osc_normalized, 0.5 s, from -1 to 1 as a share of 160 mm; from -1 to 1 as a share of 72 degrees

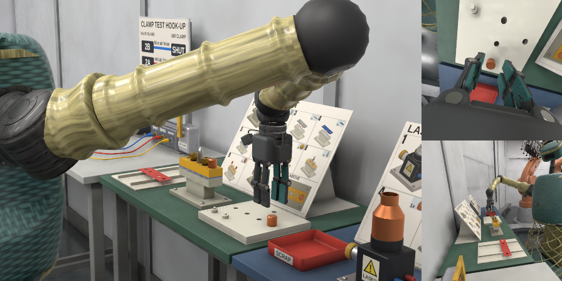R 608 -276 91, 0 1 -100, 99 -17 0, 39. Camera -411 -1201 520, 65 73 -21, 74 -67 0

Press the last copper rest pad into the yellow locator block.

[0.000, 0.005, -0.220, 0.000, 0.000, 0.000, 0.31]
